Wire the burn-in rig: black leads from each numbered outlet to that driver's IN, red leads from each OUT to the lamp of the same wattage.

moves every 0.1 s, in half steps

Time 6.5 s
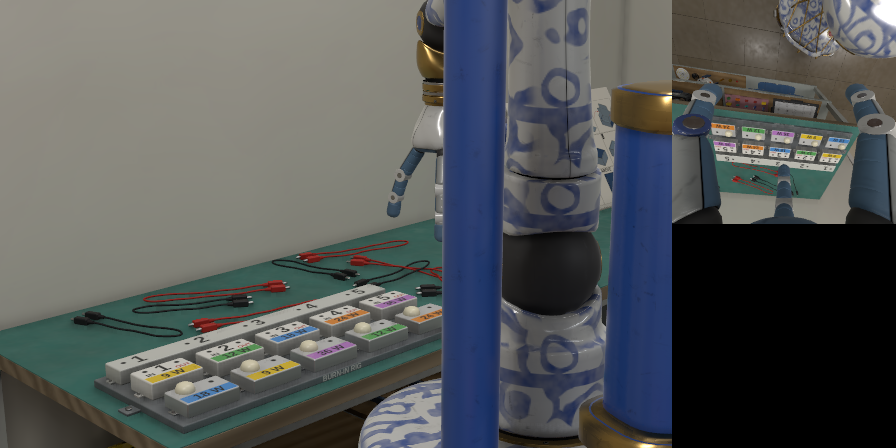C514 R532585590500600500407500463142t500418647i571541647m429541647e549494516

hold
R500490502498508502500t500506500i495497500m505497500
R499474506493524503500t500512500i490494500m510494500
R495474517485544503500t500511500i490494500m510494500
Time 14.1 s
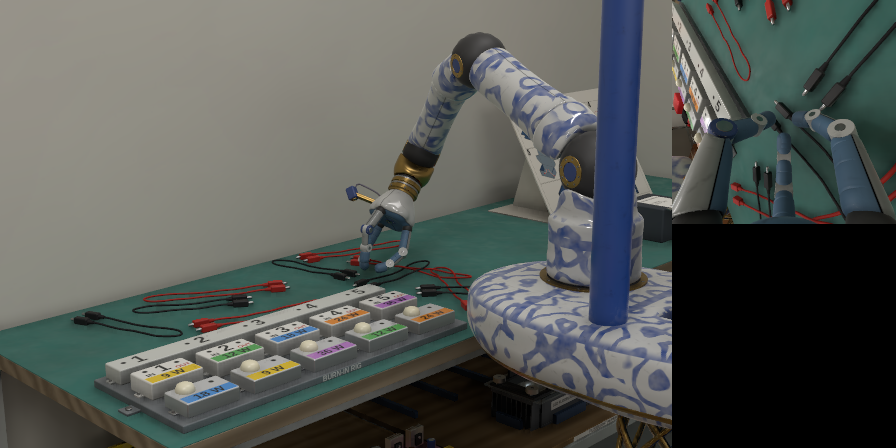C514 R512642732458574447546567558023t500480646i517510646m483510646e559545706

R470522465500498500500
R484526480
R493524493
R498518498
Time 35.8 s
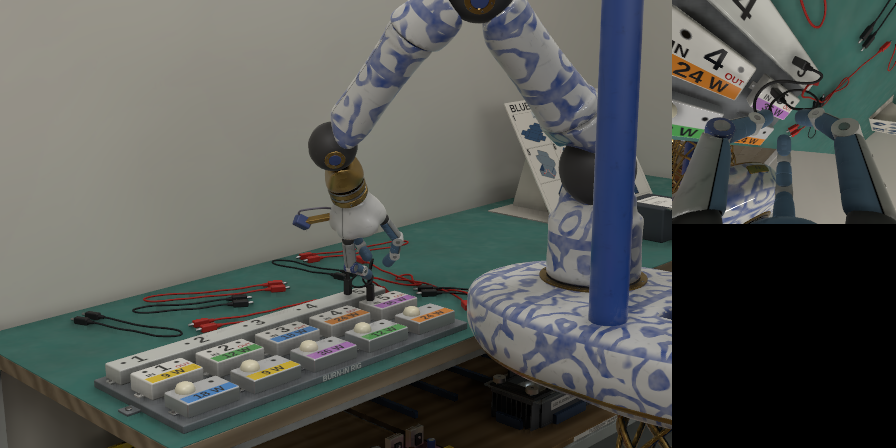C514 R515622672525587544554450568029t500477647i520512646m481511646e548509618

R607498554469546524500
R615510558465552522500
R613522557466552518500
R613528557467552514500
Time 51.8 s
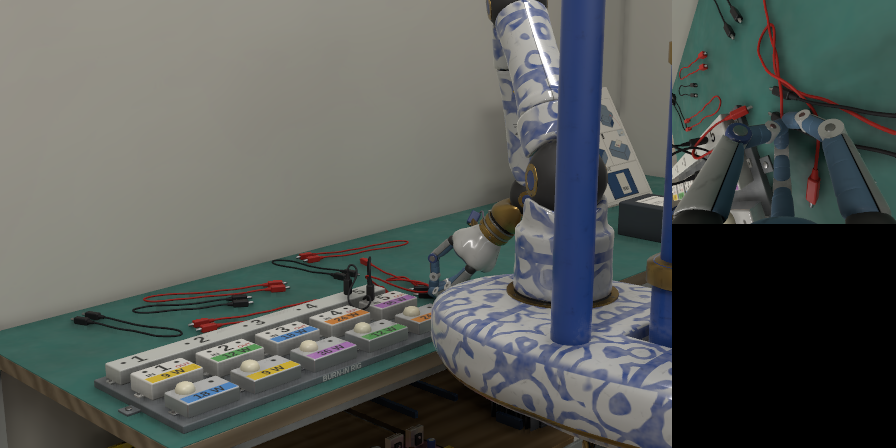C514 R541646706439574528568567469000t500497643i511500644m490502645e570520679

R498496502500486500500t500489502i501505500m499504499
R497496504500474500500t500484504i507508503m493508502
R497498504500468500500i507508503
R495500503498468500500i505506502
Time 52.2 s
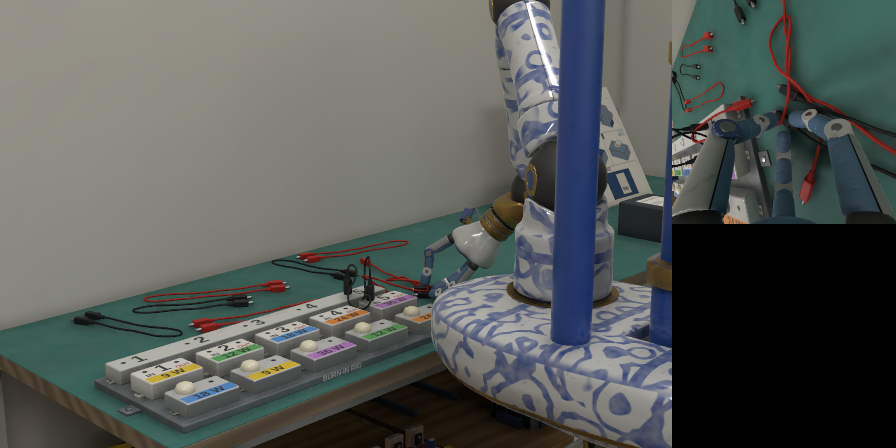C514 R541646706435574516572567482019t500482646i516507647m485509646e571520680

R489500502498480500500
R481502502t500499500
R475500503
R473500503
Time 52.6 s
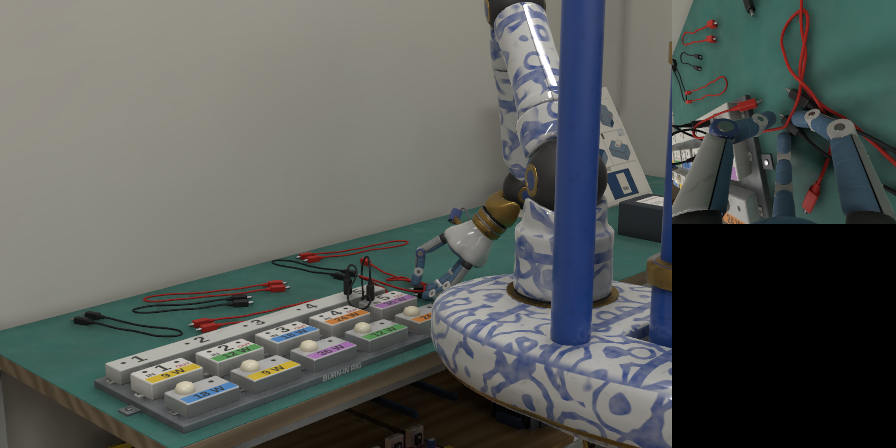C514 R537646707434575512573567486022t500481647i517509647m484510647e569521680

R471500502
R471502504
R473502505
R475502505
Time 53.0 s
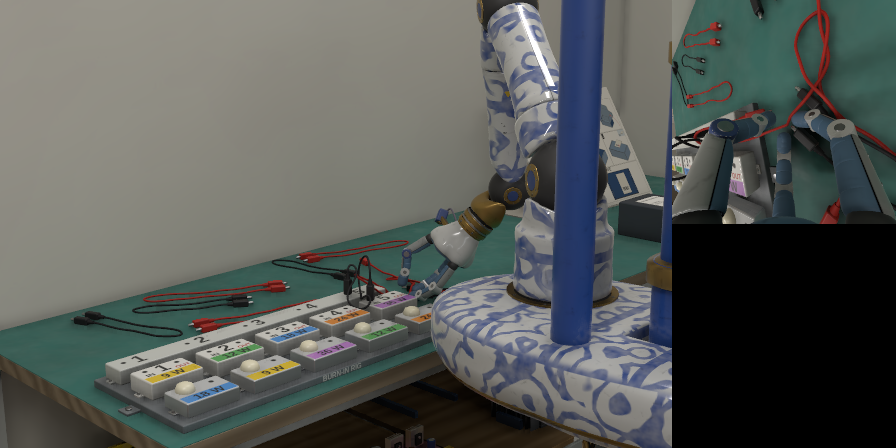C514 R531646708435575512573567486022t500481647i516510647m484510647e566521680

R483496505i501500500
R496490501
R517482497
R534478495
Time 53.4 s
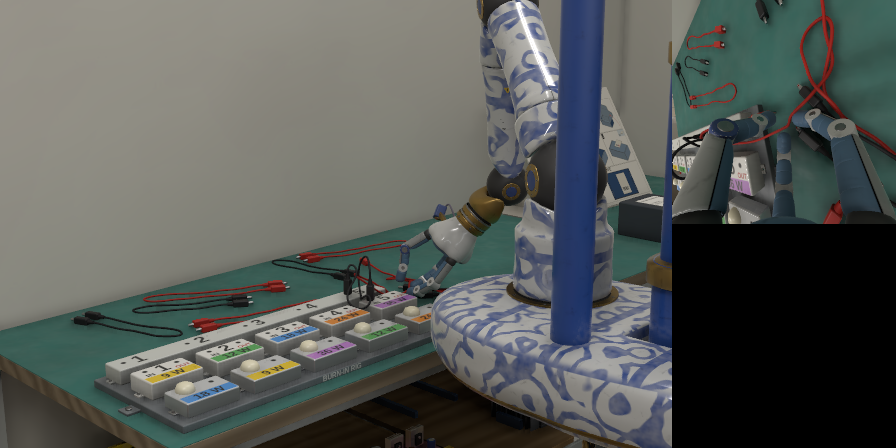C514 R531644708435575512573567486023t500481647i517510647m484510647e566519678

R553480492
R563486490
R566492489
R557498489
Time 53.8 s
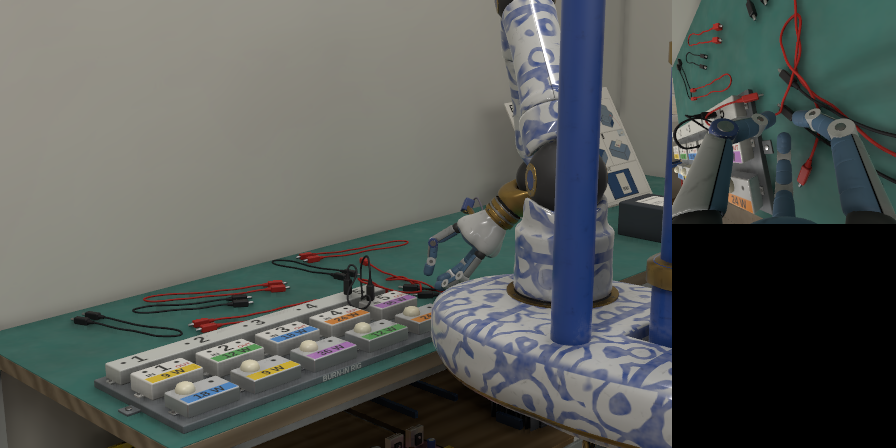C514 R544641706434574512573567486023t500481647i517510647m484510647e572517677

R536500493
R517500497
hold
hold
hold
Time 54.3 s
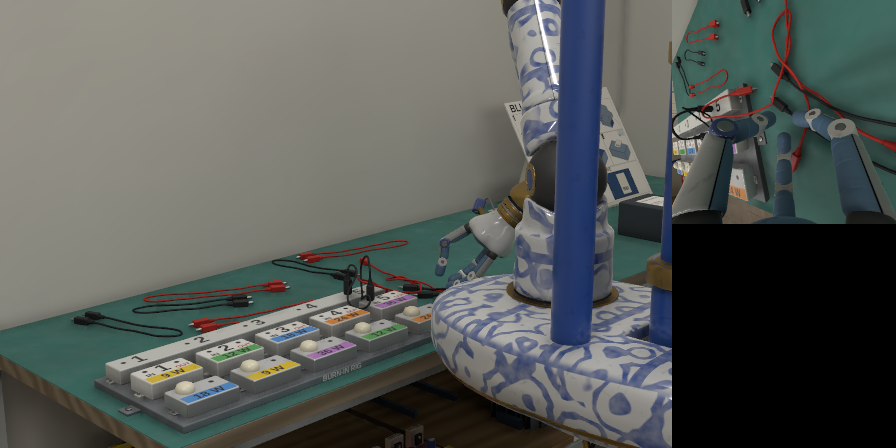C514 R548641705434574512573567486023t500481647i517510647m484510647e575517677

R474506507500488500500
R452512515502478498500
R457522512502482498500
R475526505500494500500
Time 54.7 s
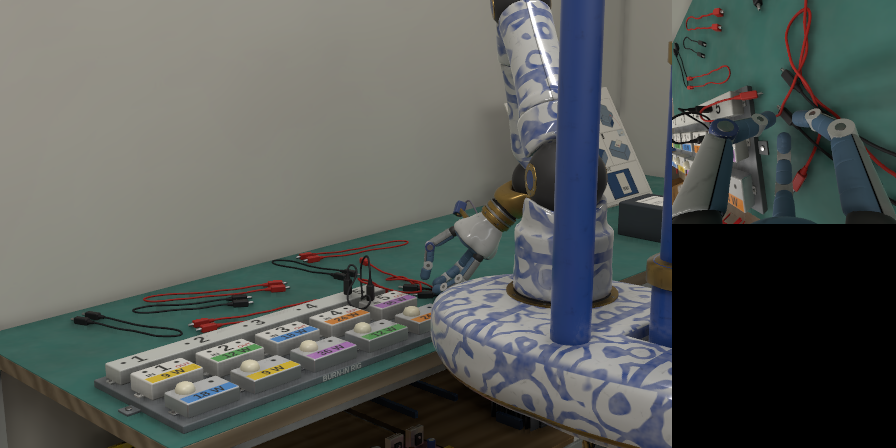C514 R541644707434575505575566495023t500481647i517510647m484510647e571520680

R489524502
R494518501
hold
R498506500i500502501
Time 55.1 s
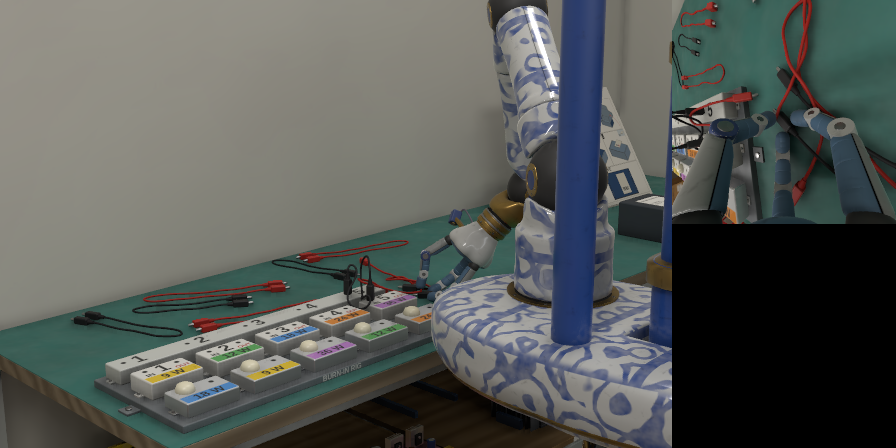C514 R539647707434575505574566494021t500481647i517507646m484507646e570523682

R498504500m499503501
Ri500504501m498504501
Rt500503500i498502501m502502501
R498506500t500505500i496501501m504500501
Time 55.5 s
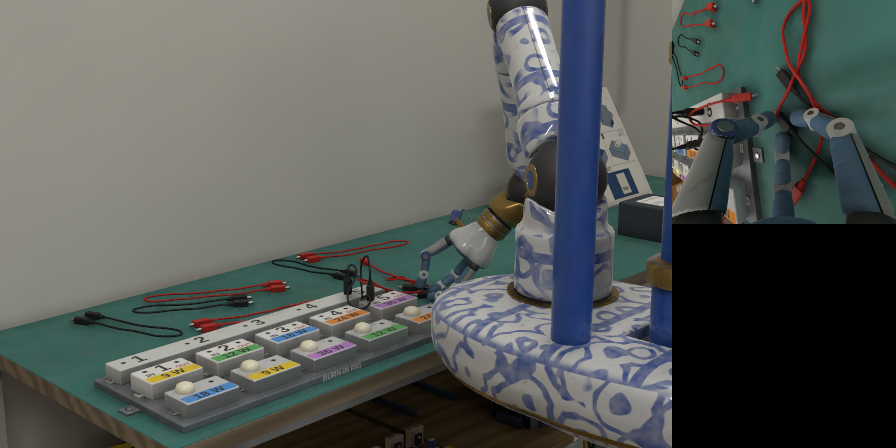C514 R539647707434575505575566494020t500481647i517507646m484507646e570523682

R498508500t500505500
R498510500t500505500i496501501m504500501
Rt500506500i496501501m502502501
Rt500502499i500503501
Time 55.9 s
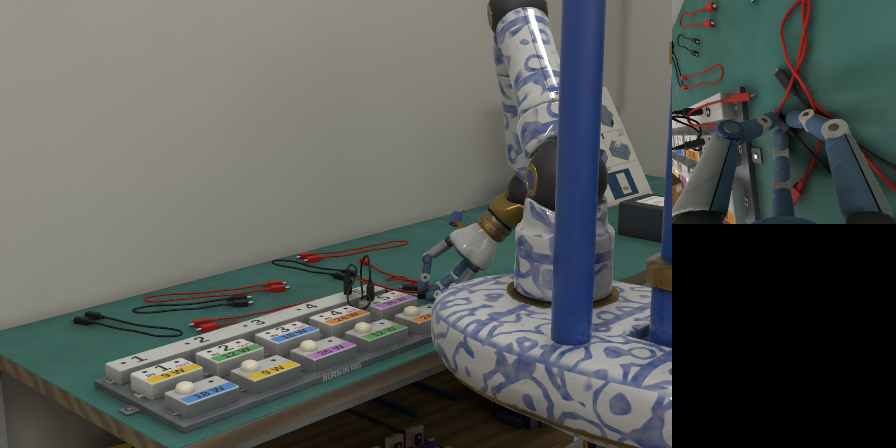C514 R540648707433574506574567495012t500485648i513504646m488503646e571523683

Rt500508496i493499497m508499497
Rt500516492i483494491m518493491
Rt500523487i475489483m526489482
Rt500524486i474489482m527488481
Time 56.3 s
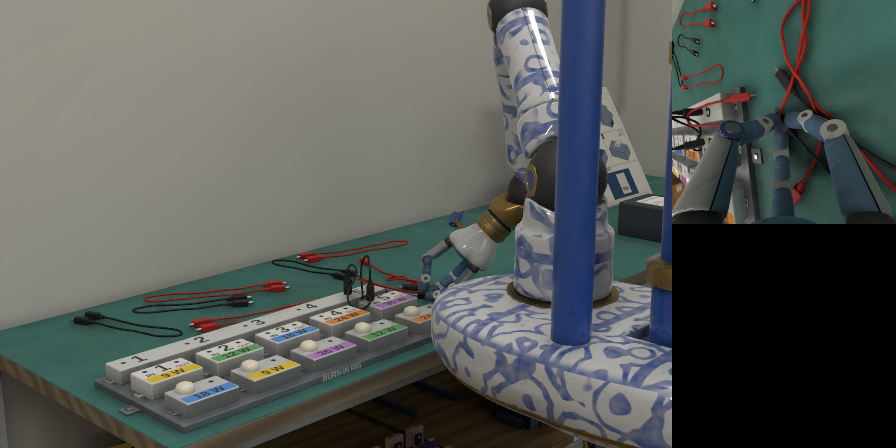C514 R539648707433574505574567495007t500488646i511503645m489502645e571524683

hold
Rt500519489i475489483m526489482
hold
Rm525489482
R500500500t500512493i481493489m519493488
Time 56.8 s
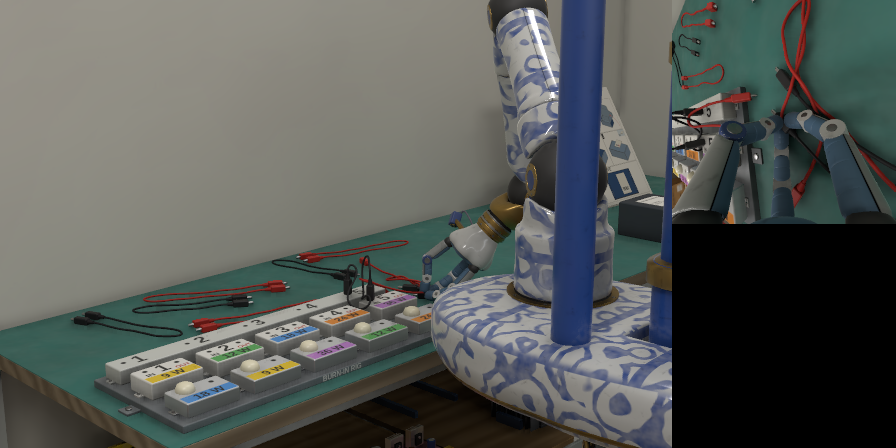C514 R539648707433574505574567495005t500491645i511503645m490502645e571524683

R500496500t500501498i494501497m505501497
Rt500488504i504506501m495507501
R498500498t500485505i505507501m494508501
R504500499t500485505i505507501m494508501
